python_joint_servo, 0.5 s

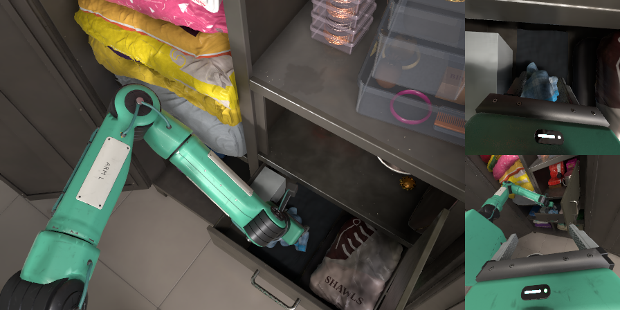R joints 67 30 -30 102 -62 84 -16, 525 -67 1190, -20 90 -38, 97 12 -23, 110. L joints 9 90 -40 113 -137 64 101, 441 613 751, 25 43 -87, 86 -52 -1, 65. Torso joints 561. Camera 493 208 1865, -20 44 -87, 97 23 -10
right.servo_j([1.163, 0.529, -0.526, 1.780, -1.077, 1.463, -0.286])
right.gripper.move(0.110)
left.servo_j([0.157, 1.573, -0.695, 1.979, -2.392, 1.117, 1.766])
left.gripper.move(0.065)
torso.move(0.561)

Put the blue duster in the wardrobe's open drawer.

left.servo_j([0.216, 1.760, -0.660, 2.172, -2.404, 1.194, 1.846])
